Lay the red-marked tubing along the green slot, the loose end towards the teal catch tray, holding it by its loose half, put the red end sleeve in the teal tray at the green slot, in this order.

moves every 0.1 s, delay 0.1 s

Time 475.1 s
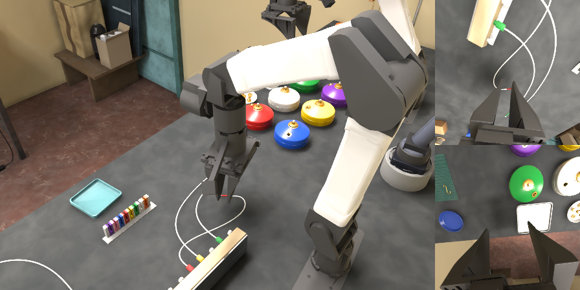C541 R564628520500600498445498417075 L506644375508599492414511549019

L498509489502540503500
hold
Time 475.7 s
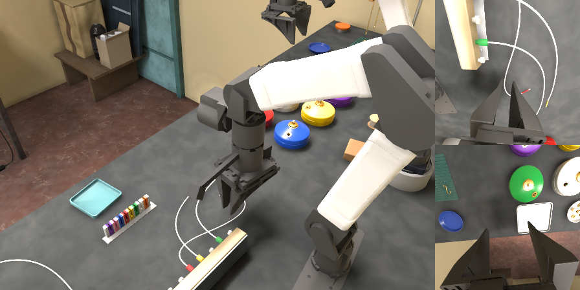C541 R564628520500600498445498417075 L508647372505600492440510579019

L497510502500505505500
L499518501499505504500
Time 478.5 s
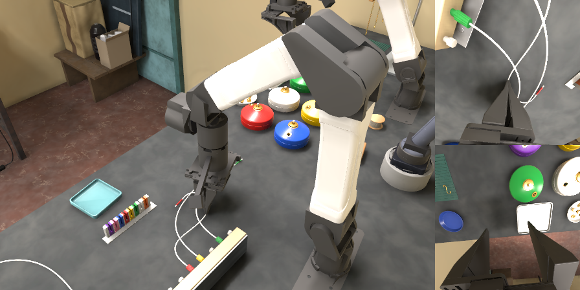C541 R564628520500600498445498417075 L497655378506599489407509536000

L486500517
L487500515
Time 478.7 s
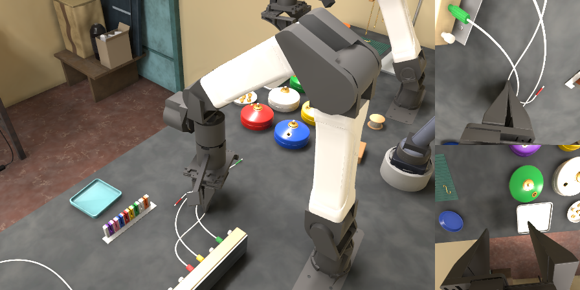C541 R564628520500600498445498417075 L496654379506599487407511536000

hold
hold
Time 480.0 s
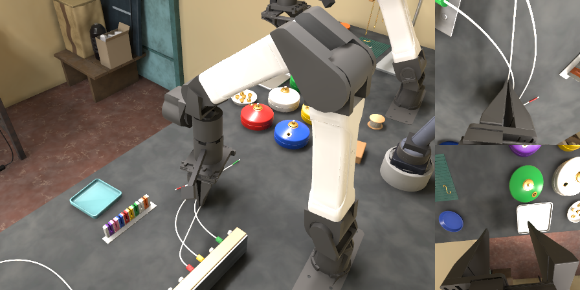C541 R564628520500600498445498417075 L494655383503599490409507540008

L502496506504505501500
L500488504504500501500
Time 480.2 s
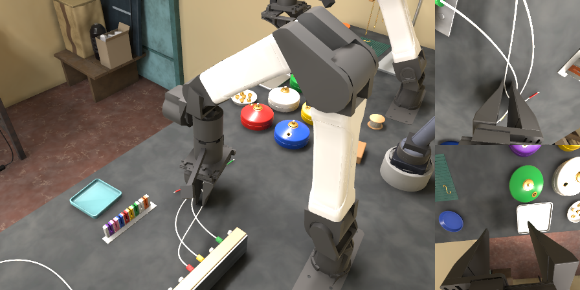C541 R564628520500600498445498417075 L494654383502600491409506541014

L497478503504495501500
L496471503505492501500
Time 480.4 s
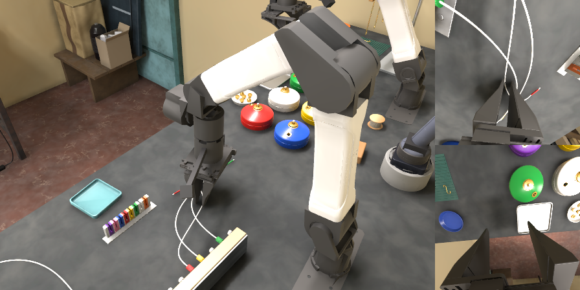C541 R564628520500600498445498417075 L494654383502600491410505542014

L495467505505490500500
L498477505503486499500
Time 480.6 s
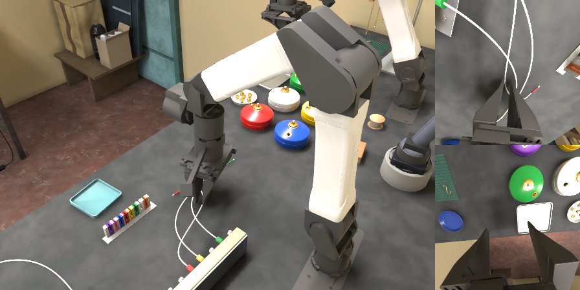C541 R564628520500600498445498417075 L493652383502600491409506541014

L503491504500481497500
L506500503498471496500
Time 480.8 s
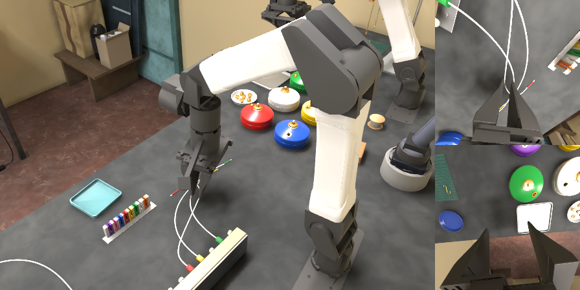C541 R564628520500600498445498417075 L492648384501600493407503537014

L506505503497461496500
L503505506497449498500
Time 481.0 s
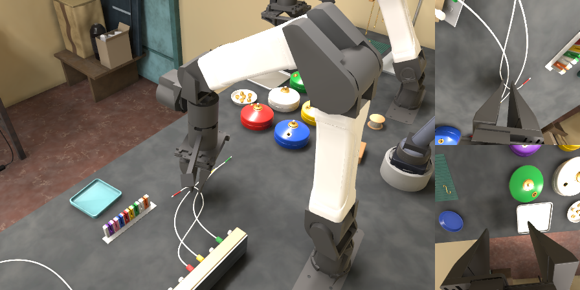C541 R564628520500600498445498417075 L492647384502600493404504529014

L501503508497439501503
L499500510497430503500
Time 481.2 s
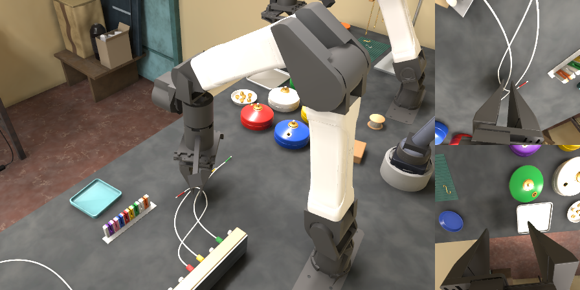C541 R564628520500600498445498417075 L492648385504600492401505512014

L499500512497423503500
L499500513496417503500
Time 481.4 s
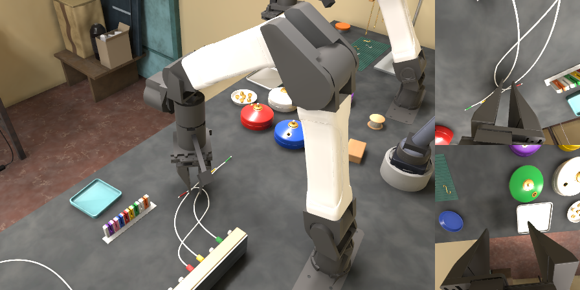C541 R564628520500600498445498417075 L491648386504600492401503484017

L499501513496414503500
L500501515496412503500
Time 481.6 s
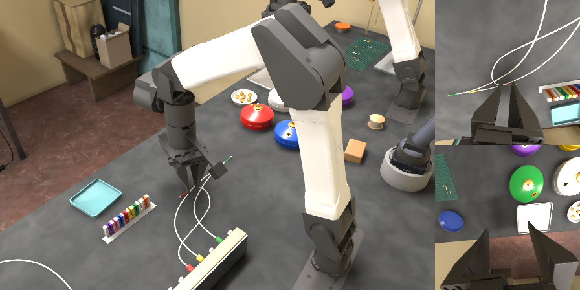C541 R564628520500600498445498417075 L490648387504600492412500452017

L501501516496413502500
L503501515496417502500
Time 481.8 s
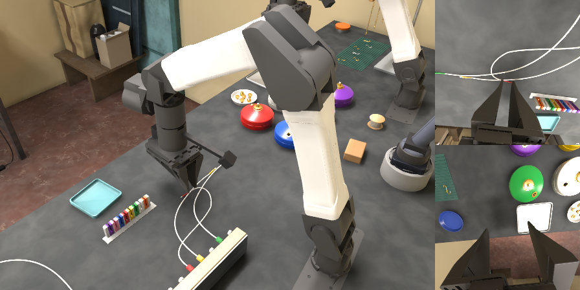C541 R564628520500600498445498417075 L489648389504600493437497423017

L503500514497421502500
L500497515499429503500
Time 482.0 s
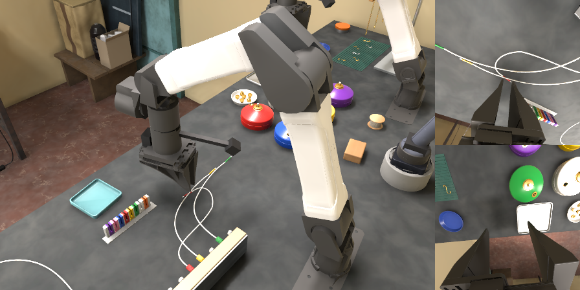C541 R564628520500600498445498417075 L489648390505600493469495405017

L496493515501438505500
L497492512502454504500
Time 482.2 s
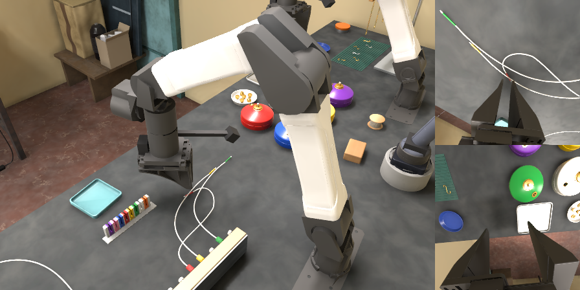C541 R564628520500600498445498417075 L489649391505600493502493400017

L498491509
hold
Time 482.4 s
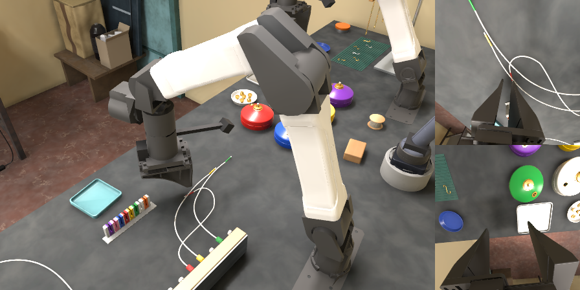C541 R564628520500600498445498417075 L488649393505600493526492404017

L500493504503489502500
hold
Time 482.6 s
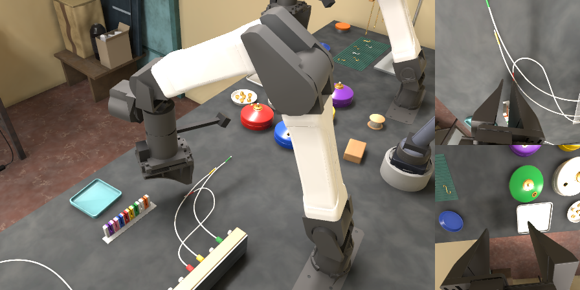C541 R564628520500600498445498417075 L487648394504600494536493407017

hold
L494496494501492503500
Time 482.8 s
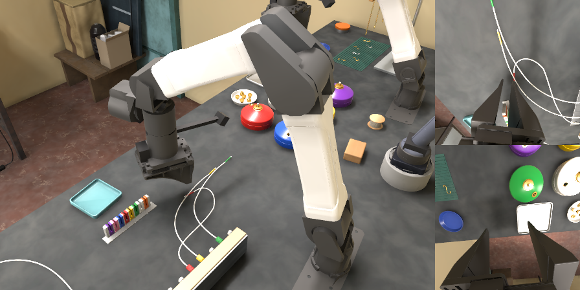C541 R564628520500600498445498417075 L487648394504600494538493408017

L487499487499488505500
L483504481497484506500
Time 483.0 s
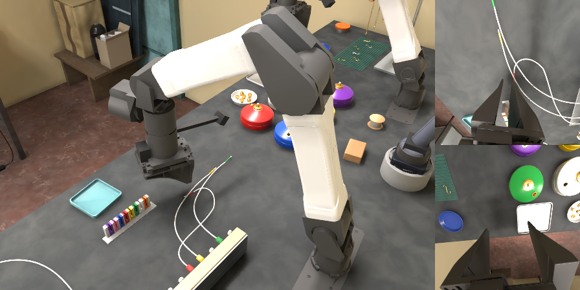C541 R564628520500600498445498417075 L487648394503600494539493408017

L482510479496482505500
L487518481496484503500
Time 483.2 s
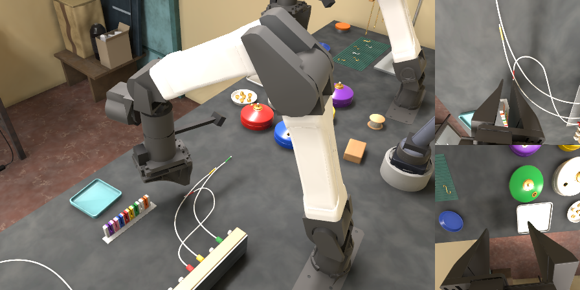C541 R564628520500600498445498417075 L486648392503600494545493411017

L492524484495487500500
L495527488496490499500
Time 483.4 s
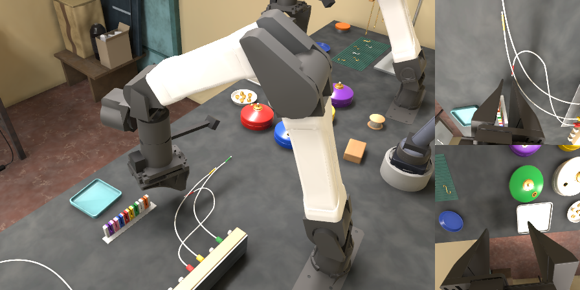C541 R564628520500600498445498417075 L484649390502600493551492415017

L497528490
L497526491497494499500
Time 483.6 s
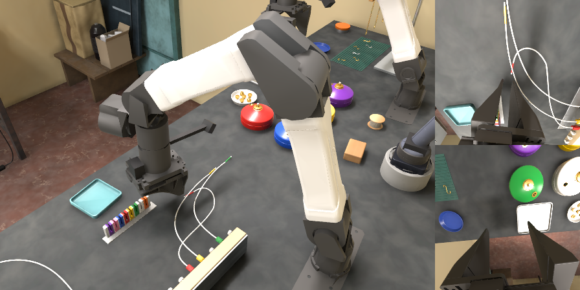C541 R564628520500600498445498417075 L483651388503600492555492417017

L497522492
hold
